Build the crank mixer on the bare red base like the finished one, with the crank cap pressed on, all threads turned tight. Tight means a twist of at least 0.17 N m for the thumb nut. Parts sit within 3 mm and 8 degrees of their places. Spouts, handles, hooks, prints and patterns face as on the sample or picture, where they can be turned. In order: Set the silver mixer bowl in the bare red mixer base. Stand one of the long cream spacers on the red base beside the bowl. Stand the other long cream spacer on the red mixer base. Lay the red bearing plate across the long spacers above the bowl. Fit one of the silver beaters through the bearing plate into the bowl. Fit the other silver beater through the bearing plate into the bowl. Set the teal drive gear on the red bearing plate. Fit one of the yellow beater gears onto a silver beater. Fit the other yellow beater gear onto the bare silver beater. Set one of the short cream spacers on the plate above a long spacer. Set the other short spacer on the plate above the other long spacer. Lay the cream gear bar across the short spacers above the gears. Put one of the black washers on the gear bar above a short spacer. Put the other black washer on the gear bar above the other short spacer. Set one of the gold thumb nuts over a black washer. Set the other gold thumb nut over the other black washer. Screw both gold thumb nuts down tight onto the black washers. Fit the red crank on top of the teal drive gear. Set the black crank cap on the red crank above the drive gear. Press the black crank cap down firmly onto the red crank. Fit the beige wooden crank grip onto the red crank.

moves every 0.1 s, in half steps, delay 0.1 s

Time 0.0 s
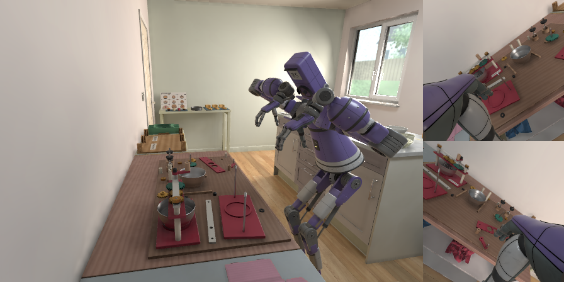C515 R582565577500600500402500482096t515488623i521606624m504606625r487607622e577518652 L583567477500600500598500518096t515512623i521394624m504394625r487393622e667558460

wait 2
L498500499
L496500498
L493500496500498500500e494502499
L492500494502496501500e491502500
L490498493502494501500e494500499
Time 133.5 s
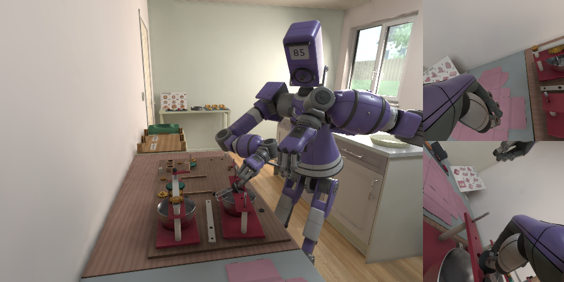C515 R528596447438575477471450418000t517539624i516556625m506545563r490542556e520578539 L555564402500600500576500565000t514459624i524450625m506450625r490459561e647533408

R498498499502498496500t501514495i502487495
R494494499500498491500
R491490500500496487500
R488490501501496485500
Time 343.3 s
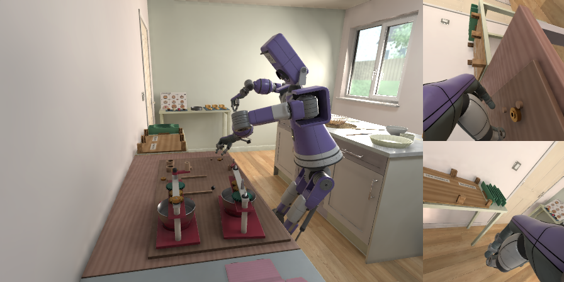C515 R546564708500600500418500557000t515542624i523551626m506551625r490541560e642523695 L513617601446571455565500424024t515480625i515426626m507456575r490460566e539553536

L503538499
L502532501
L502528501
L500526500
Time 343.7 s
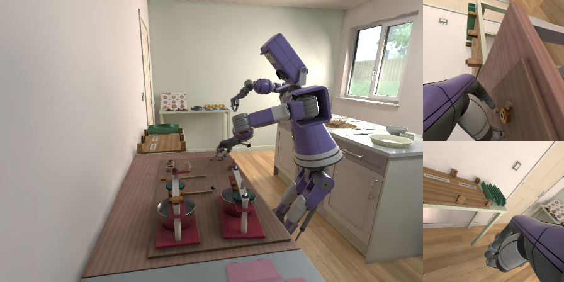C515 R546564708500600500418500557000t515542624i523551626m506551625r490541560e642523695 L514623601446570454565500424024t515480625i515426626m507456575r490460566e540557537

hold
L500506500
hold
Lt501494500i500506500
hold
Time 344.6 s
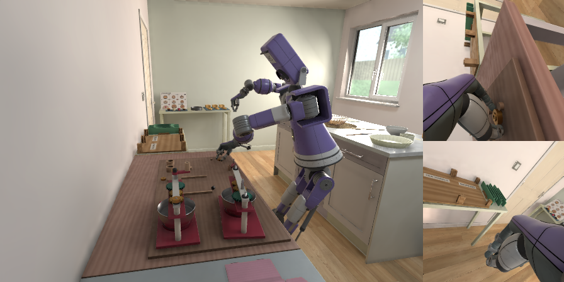C515 R546564708500600500418500557000t515542624i523551626m506551625r490541560e642523695 L514627601446570454565500424014t514474625i515432626m507456575r490460566e541559537

Lt501494499i501509499
Lt501496499i501507498m500500499
Lt501491497i502511496m500500498r500500498
Lt502486496i503515495m500500497r500500497
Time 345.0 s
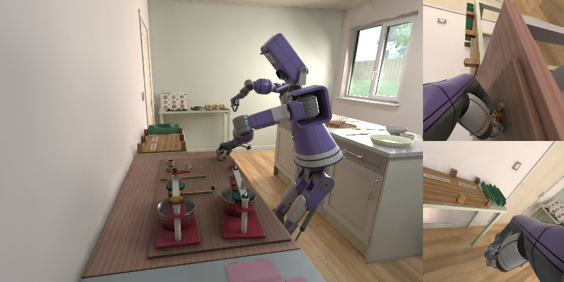C515 R546564708500600500418500557000t515542624i523551626m506551625r490541560e642523695 L514626601445570454565501424011t514472625i515435626m507456574r490460566e541559537

Lt502485496i503516495m500500497r500500497
Lm500500497r500500497
Lm500500497r500500497
Lm500500497r500500497
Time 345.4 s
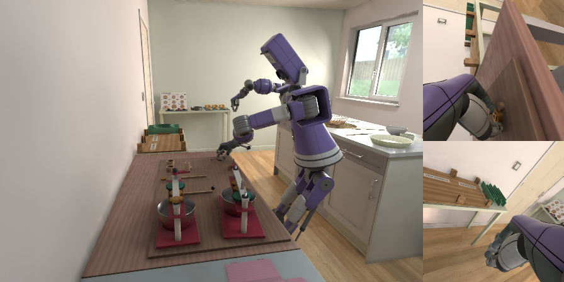C515 R546564708500600500418500557000t515542624i523551626m506551625r490541560e642523695 L514626601445570454565501424010t515471624i515436626m507456570r490460562e541559537

hold
L499500497504500491500t501488497i502514496m500500497r500499497
L495494496513500482500t501490497i501512496m500500497e490486466
L494490495522500473500i502511497m500500497r500499498
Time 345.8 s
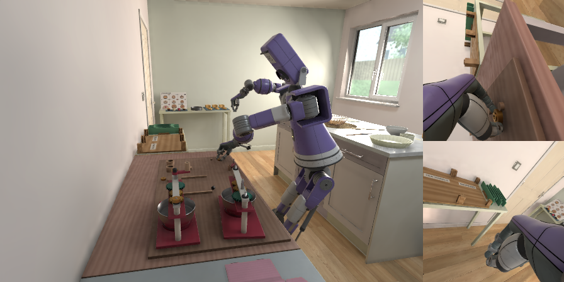C515 R546564708500600500418500557000t515542624i523551626m506551625r490541560e642523695 L513626601448573456565500424011t515471624i515436626m507456567r490459558e540558535

L492488494528500471500t501492498i502509498m500500497r500499498
L492490494528500469500t501495499i501505499m500499499r500499499
L493492492527500469500m500500501r500500501
L493494492524500469500t500495499m500500503r500500503e499490448
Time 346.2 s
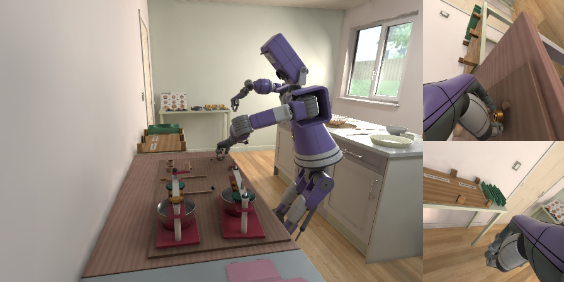C515 R546564708500600500418500557000t515542624i523551626m506551625r490541560e642523695 L513625600463587469565501424011t515472624i516435626m507456564r490458556e539557525

L492494494527500469500e501490449
L492494494527500469500
L493498492527498469500
L493500492526498470500
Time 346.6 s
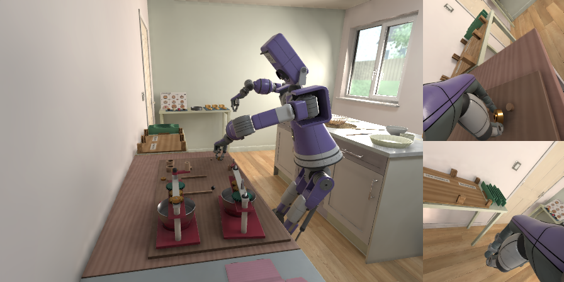C515 R546564708500600500418500557000t515542624i523551626m506551625r490541560e642523695 L512624599483598486565500424012t515472624i516435626m507456567r490458559e539555515

L494500495527500469500
L492498494527500469500m500500501r500501501
L492500494527500469500
L493502492527500469500
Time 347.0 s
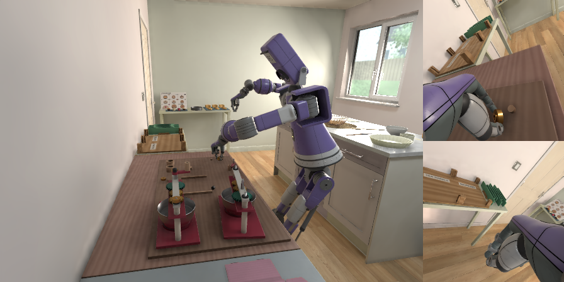C515 R546564708500600500418500557000t515542624i523551626m506551625r490541560e642523695 L512624599508599507565500424012t515472624i516435626m507456567r490459560e541555506

L495502493527500469500
L495502493526500470500
L494504495526500470500
L494506495527498469500
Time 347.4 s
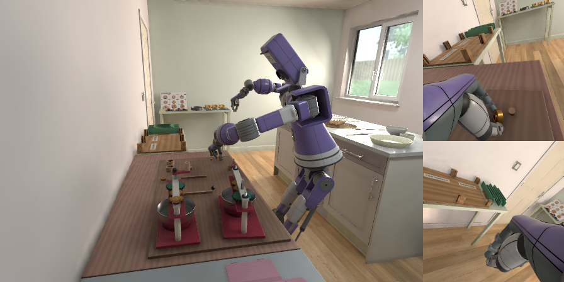C515 R546564708500600500418500557000t515542624i523551626m506551625r490541560e642523695 L511624598526594522565500424012t515472624i516435626m507456567r490459560e542557503

L495506496527500469500
L496508494527500469500
L495508496527500469500
L497506496521500475500
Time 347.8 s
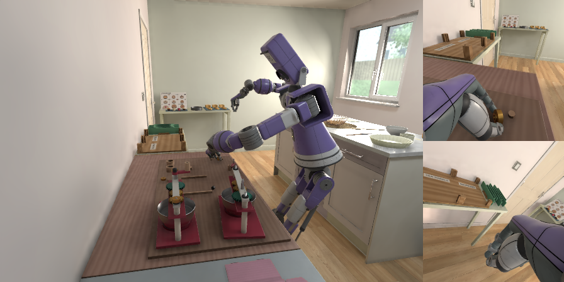C515 R546564708500600500418500557000t515542624i523551626m506551625r490541560e642523695 L510625597547578541566500425012t515472624i515435626m507456567r490459560e547570503

L500502500
L502500501504500497500
L502500501
hold
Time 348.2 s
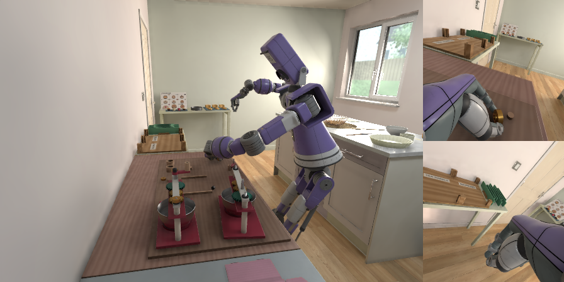C515 R546564708500600500418500557000t515542624i523551626m506551625r490541560e642523695 L510625598553571547566500425012t515472624i515435626m507456567r490459560e548572504

L500502500
hold
L500504500t500497499i500503499
Lt500499500i500501500
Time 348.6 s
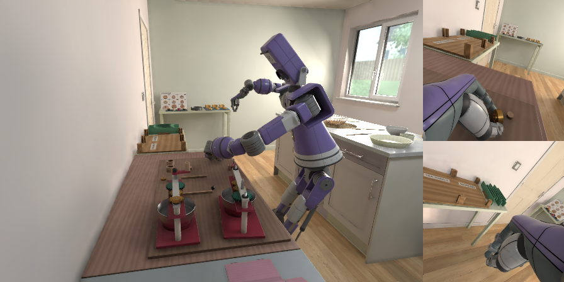C515 R546564708500600500418500557000t515542624i523551626m506551625r490541560e642523695 L510626597553571547566500425012t515472624i515435626m507456567r490459560e548573504

Lt500501500i500499500
Lt500502500i500498500
Lt500503500i500498500
Lt500503500i500497500
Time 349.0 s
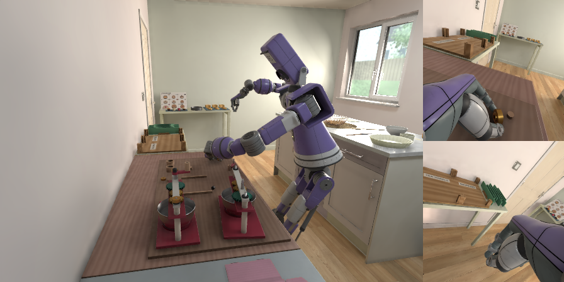C515 R546564708500600500418500557000t515542624i523551626m506551625r490541560e642523695 L510626597553571547566500425015t515474624i515433626m507456568r490459560e548573505

Lt500504500i500495500m500500502r500500502
Lm500501504r500501504
Lm499501505r500501504
Lr500500503
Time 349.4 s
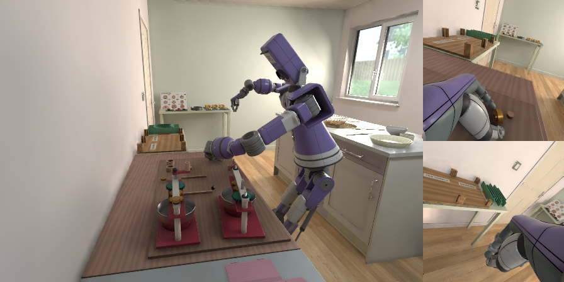C515 R546564708500600500418500557000t515542624i523551626m506551625r490541560e642523695 L510626597553571547566500425021t514478624i515428626m507457571r490460564e548573505

L502498501495502506500m500500502r500500502
L507494504484502519500i500501499m500500502
L510492507475502528500
L508494506474502530500e472436493
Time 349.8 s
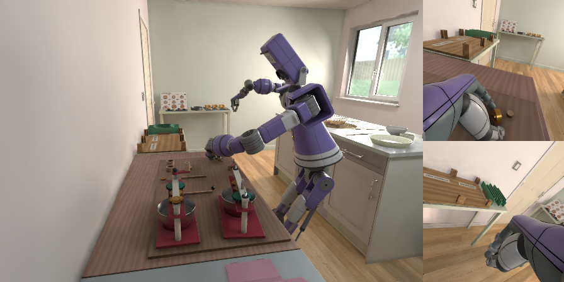C515 R546564708500600500418500557000t515542624i523551626m506551625r490541560e642523695 L511626598548578541565500424021t514478624i516429625m506457574r490460566e547570503

L505496504474502530500
L503496504473500531500
L506496505473500531500
L506496505474500530500
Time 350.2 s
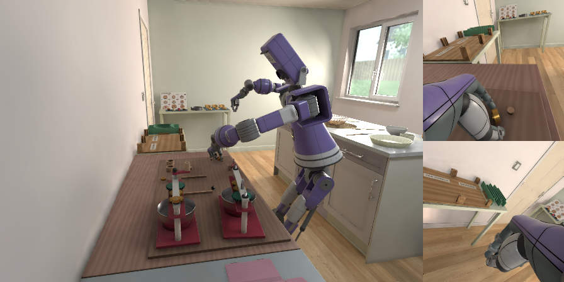C515 R546564708500600500418500557000t515542624i523551626m506551625r490541560e642523695 L512625598527594522564500424021t514478624i516429625m506457574r490460566e541554504

L506498505474500530500
L505498504473500531500
L505498504473500531500
L502498505475500532500
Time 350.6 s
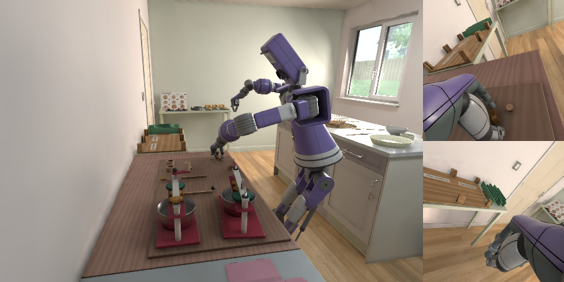C515 R546564708500600500418500557000t515542624i523551626m506551625r490541560e642523695 L512625598506600504564499424021t514478624i516429625m506457574r490460566e539551508

L504500506475500532500
L506500505474500530500
L506500505474500530500
L505500504473500531500
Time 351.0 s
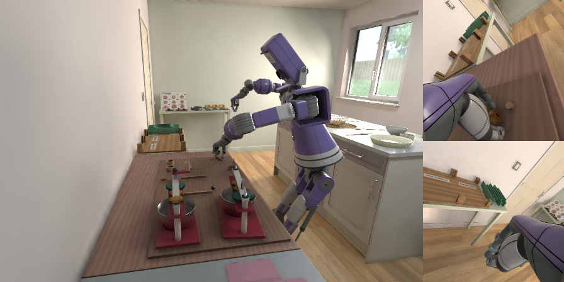C515 R546564708500600500418500557000t515542624i523551626m506551625r490541560e642523695 L512625599484598486565500424021t514478624i516429625m506457574r490460566e538552515

L506502505473500531500
L506502505473500531500
L506504505474500530500
L505504504474500530500
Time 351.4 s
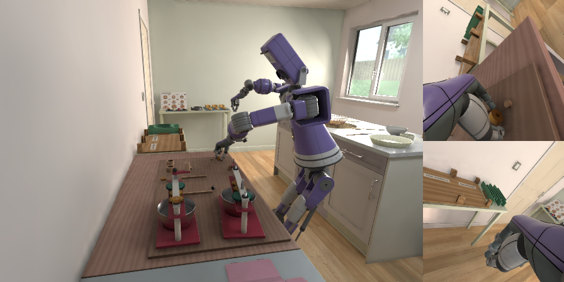C515 R546564708500600500418500557000t515542624i523551626m506551625r490541560e642523695 L513625599464588469565500424021t514478624i516429625m506457574r490460566e538553526

L505504504473500531500
L505504504473502531500e510520552
L505504503480502523500
L504502502489500513500e507518517
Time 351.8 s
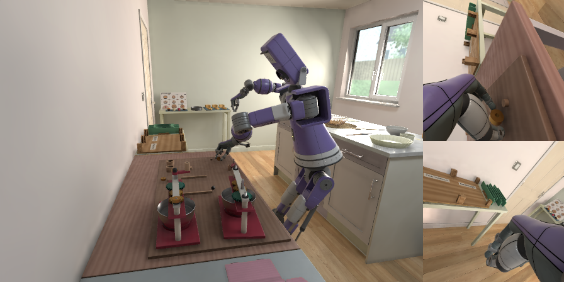C515 R546564708500600500418500557000t515542624i523551626m506551625r490541560e642523695 L513625599447572455564500423021t514478624i516429625m506457574r490460566e539556536

hold
hold
hold
L502502501
L504502502t501497500i500501500
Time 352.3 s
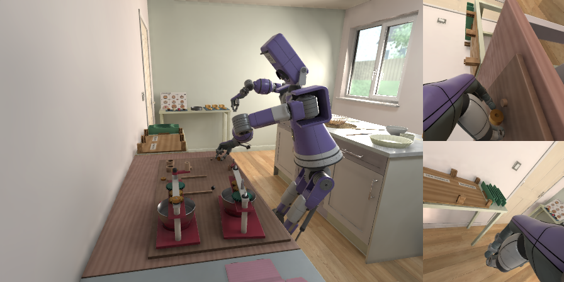C515 R546564708500600500418500557000t515542624i523551626m506551625r490541560e642523695 L513625599446570454564500424021t514478624i516429625m506457574r490460566e540557536

Lt501495500i500503500
Lt500495500
Lt500495500i499503500
Lt500496500i499503500
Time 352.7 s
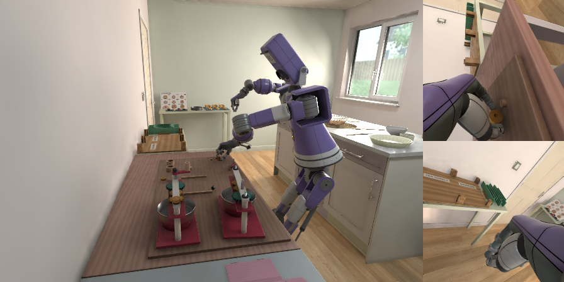C515 R546564708500600500418500557000t515542624i523551626m506551625r490541560e642523695 L513625600446571454564500424015t515473624i516431625m506457574r490460566e540557536

Lt500496500i500503500
Lt500496500i500504500
Lt500498499i500502499
Lt501494498i501507498m500500498r500500498
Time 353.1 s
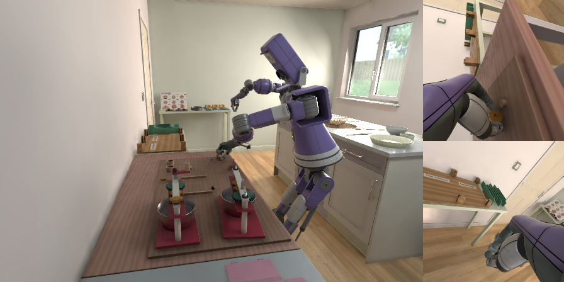C515 R546564708500600500418500557000t515542624i523551626m506551625r490541560e642523695 L513625600446571454564500423011t515470625i515433625m506457574r490460566e540557536

Lt501489496i502511497m500500497r500500497
Lm500500497r500500497
Lt501489497m500500497r500500497
Lm500500497r500500497
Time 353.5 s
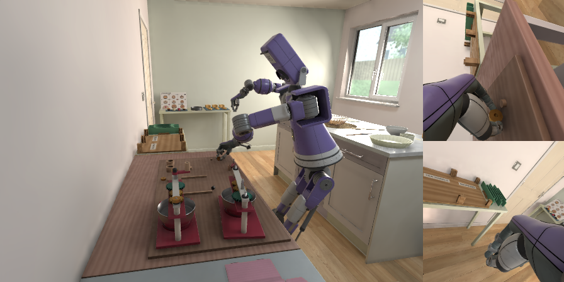C515 R546564708500600500418500557000t515542624i523551626m506551625r490541560e642523695 L513625600446571454564500423009t515469624i516434625m506457571r490460562e540557536

Li501511497m500500497r500500497
Lm500500497r500499497
L500500500501500498500
L496498498511500487500m500500497r500499498
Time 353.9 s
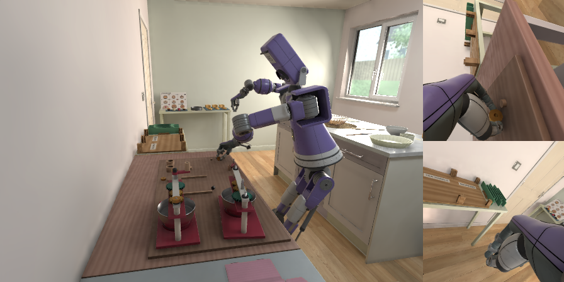C515 R546564708500600500418500557000t515542624i523551626m506551625r490541560e642523695 L513625600446571454564500423009t515469624i515434625m506457567r490459558e540557536

L495496496520500477500
L493494492528500471500m500500497r500499498
L495494493528500469500
L495496493527500469500
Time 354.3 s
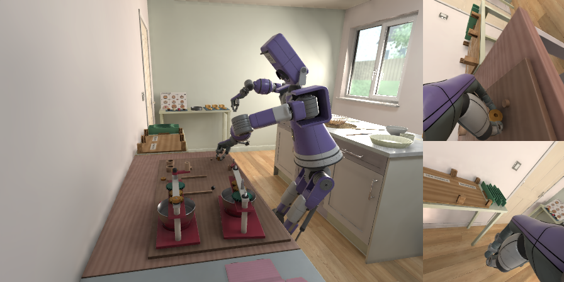C515 R546564708500600500418500557000t515542624i523551626m506551625r490541560e642523695 L513625599460586468564501423009t515469624i515434625m506457564r490458556e538556526

L494498495527500469500m500498499r500499499
L494498495528500471500e501494447
L495498493528500471500
L495500493527502469500
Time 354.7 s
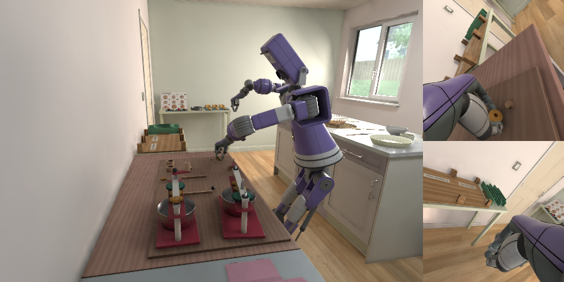C515 R546564708500600500418500557000t515542624i523551626m506551625r490541560e642523695 L512625599480597485565502424010t515469624i515434625m506455563r490457555e539555514

L495502493527502469500
L495504493528500469500
L495504493528500469500
L496506494526502470500
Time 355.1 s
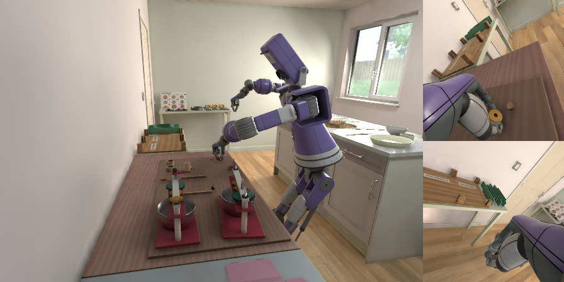C515 R546564708500600500418500557000t515542624i523551626m506551625r490541560e642523695 L512625598499600502565503424010t515469624i515434625m506455563r490457555e540556508

L496506494526502470500
L495506493527502469500
L494508495527500469500
L494506495526500470500
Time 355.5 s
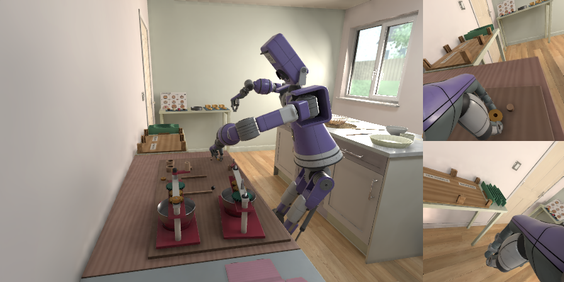C515 R546564708500600500418500557000t515542624i523551626m506551625r490541560e642523695 L512626597523595523564503423010t515469624i515434625m506455563r490457555e541555502

L494508495528500469500
L495508496528502469500
L498510495528502469500
L499512497528504469500
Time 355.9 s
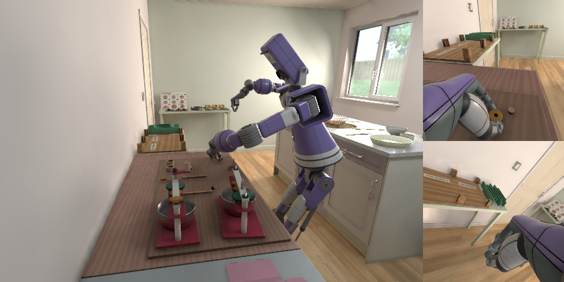C515 R546564708500600500418500557000t515542624i523551626m506551625r490541560e642523695 L511626597541582540565505424010t516469624i515434625m506455563r490457555e546566501

L499512497526504470500
L503510499516502481500
hold
hold
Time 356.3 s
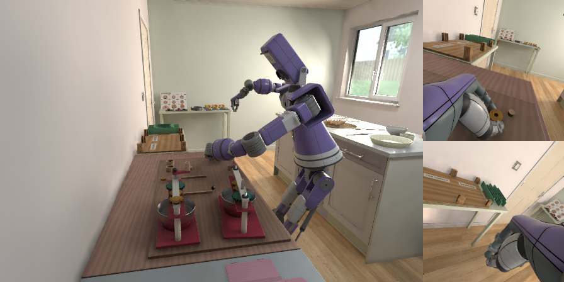C515 R546564708500600500418500557000t515542624i523551626m506551625r490541560e642523695 L510626596552570549565506424010t517469624i515434625m506455563r490457555e549574503

L505504503t499493498i501508498
L502504501t499498499i500503499
L502502501t500501500i500499500
Li500499500
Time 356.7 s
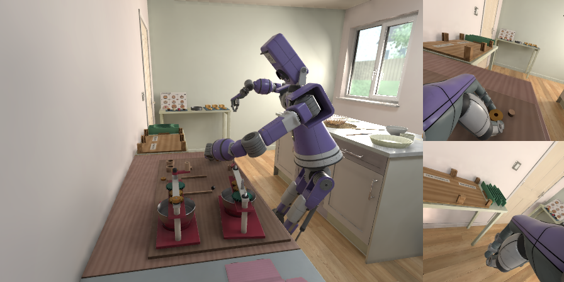C515 R546564708500600500418500557000t515542624i523551626m506551625r490541560e642523695 L510627596552570549565505424011t518470624i515433625m506455563r490457555e549574503

Lt499502500i500499500
Lt499503500i500498500
Lt499509500i500495500m500501502r500501502
Lt498511501i500493500m500501505r500501505
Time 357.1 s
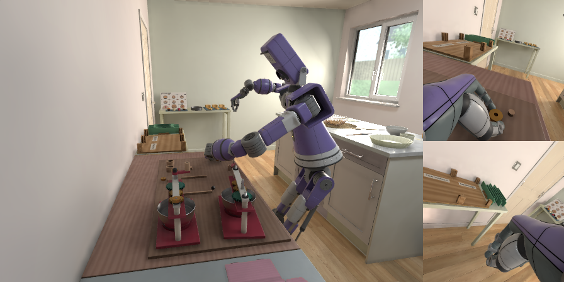C515 R546564708500600500418500557000t515542624i523551626m506551625r490541560e642523695 L510627596552570549565505424015t518472623i515429625m506455563r490457556e549574503

Lt497512501i500496500m500500506r500503506
L500500500t496510501i500500501m500500506r500502506
L500486500t496509501m500500505r500501505
L501468498t495508500i500501500m500501505r500500504
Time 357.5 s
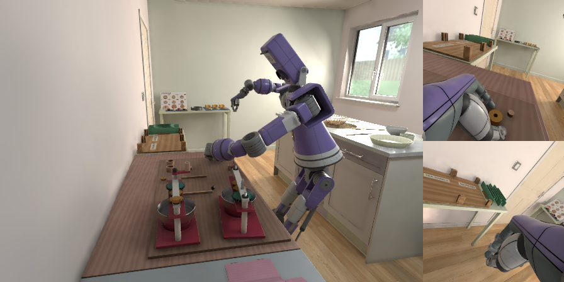C515 R546564708500600500418500557000t515542624i523551626m506551625r490541560e642523695 L510626596552570549564505424027t516482624i515426626m506456571r490460563e549573503

L500452500t498502500
L500448500t501496500e488466483
L500450500t502495500
L500454500
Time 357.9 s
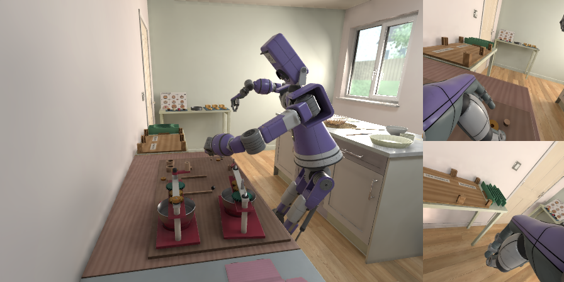C515 R546564708500600500418500557000t515542624i523551626m506551625r490541560e642523695 L510615596552570549565505424026t514482624i515426625m506457574r490460566e547567499

L500472500
Lt500499500
hold
L502500501
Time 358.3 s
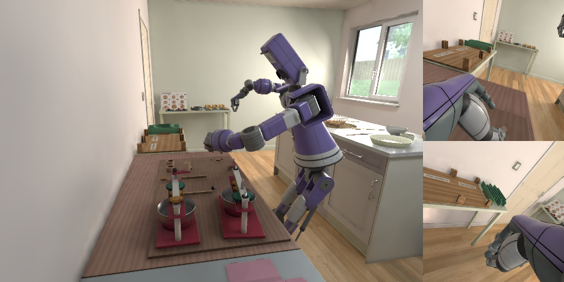C515 R546564708500600500418500557000t515542624i523551626m506551625r490541560e642523695 L510612596552570549565505424025t515481624i515426625m506457574r490460566e547565498

hold
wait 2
Lt500502500i501496501m500500503
Lt500511502i501488502m499498518
Lt500523501i503480501m498479540
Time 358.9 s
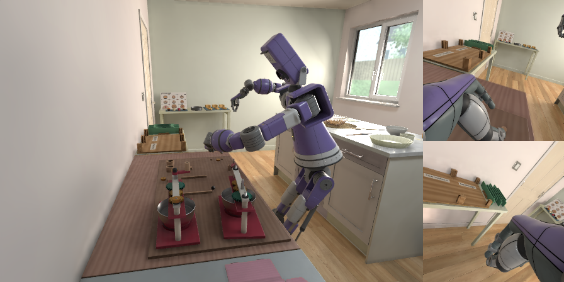C515 R546564708500600500418500557000t515542624i523551626m506551625r490541560e642523695 L510612596552570549564505424027t515482624i515423626m506457577r490460566e547565498

Lt500527498i506475498m499446545
Lt500519497i506483498m501447529
Li505490498m502461509
Lt500504499i503496499m501483500
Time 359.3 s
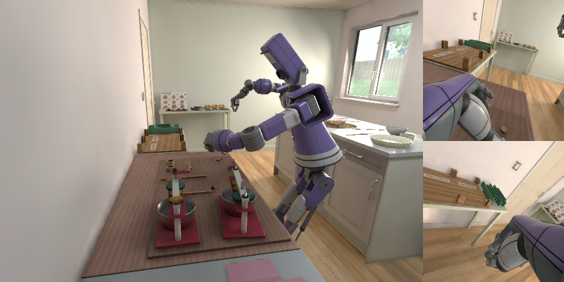C515 R546564708500600500418500557000t515542624i523551626m506551625r490541560e642523695 L510612596552570549564505424095t515510624i522397625m506405626r490460566e547565498

hold
Lt500498500i501502500m500501499
L500498500495502506500t500493501i500508501m500508499
L499496502491504513500t500488501i500513501m500512500
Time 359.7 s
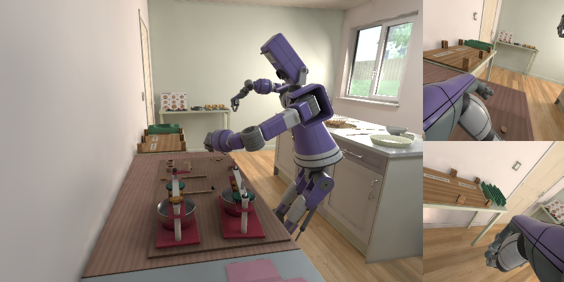C515 R546564708500600500418500557000t515542624i523551626m506551625r490541560e642523695 L511612596552570549564505424096t515511623i524395625m506395625r490460566e547565498

L501494503486508520500t500485501i500513500m500513500
L503494504482508522500t500487500i500512500m500513500
L503492504480510526500t500488500i500512500m500512500
L503492504479510530500t500487500i500512500m500512500
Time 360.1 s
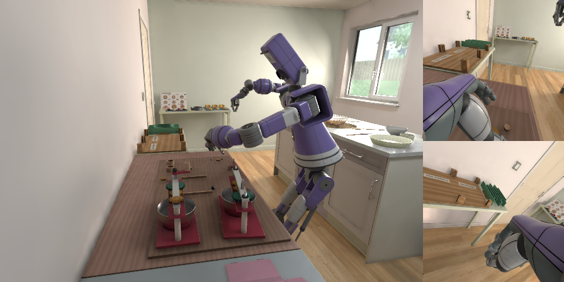C515 R546564708500600500418500557000t515542624i523551626m506551625r490541560e642523695 L511611597544582538560506420065t515494624i524414625m506413625r490460566e544558498

L502494505479510530500t500488500i500511500m500512500e480446508
L504494506479510530500t501491499i500503499m500503499
L505496504479510530500t500502500i500501500m500501500
L505496504480510528500t500499500i500502500m500502500
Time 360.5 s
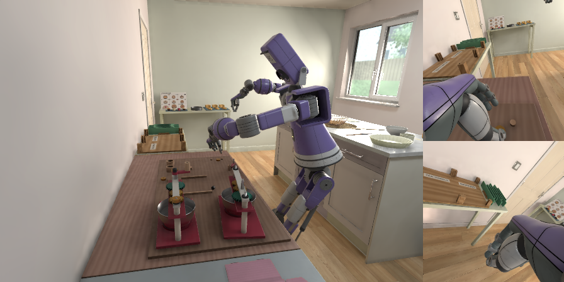C515 R546564708500600500418500557000t515542624i523551626m506551625r490541560e642523695 L511611597529592524553505416042t515481624i524425625m506425625r490460566e541550500

L505498504480510528500t501489498i499506499m500506499r500500499
L505498504480510528500t500499500i500501500m500501500r500500501
L503498504480510526500t500494499i500503500m500503500r500500501
L503502504482508522500t499504501i501499501m500499501
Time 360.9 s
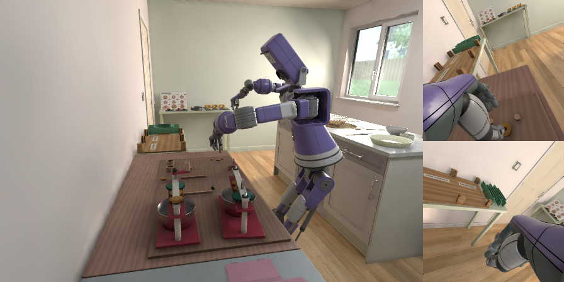C515 R546564708500600500418500557000t515542624i523551626m506551625r490541560e642523695 L511610597509599507546502411035t516477624i523427625m506427624r490460566e538541504

L503518504488506514500
L502534501
L500530500e499512506
Le500500504
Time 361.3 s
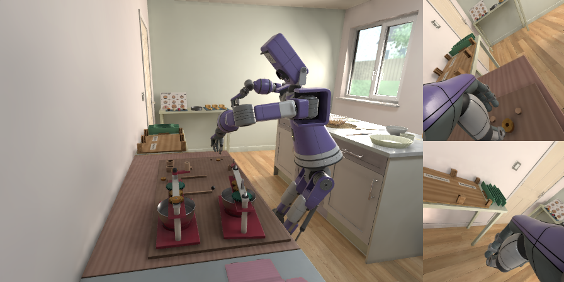C515 R546564708500600500418500557000t515542624i523551626m506551625r490541560e642523695 L511614597500600500542500409038t515479624i524427626m506427625r490460566e537542507

hold
hold
hold
hold
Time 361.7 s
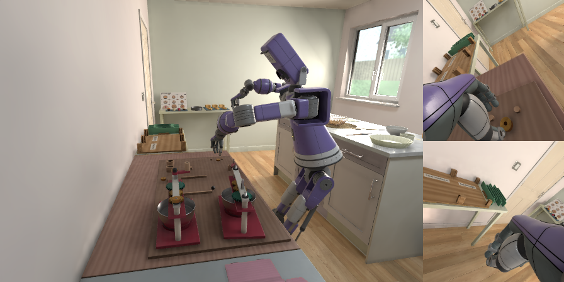C515 R546564708500600500418500557000t515542624i523551626m506551625r490541560e642523695 L511615597501600500542500409038t515479624i524427626m506427625r490460566e537542507

L501520498
L504538497501500503500
L504546497
L500536500
